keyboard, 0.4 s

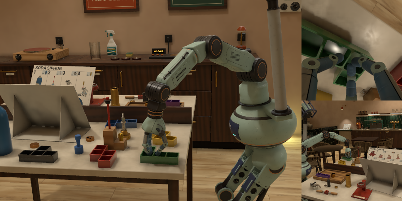R -21 602 1373, -14 99 2, -97 -14 19, 12, tips 0 -27 146, 7 4 146, -7 3 146. Base. Camera 1493, -1 27 96, 100 4 0

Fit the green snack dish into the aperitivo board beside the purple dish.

> f6 x2
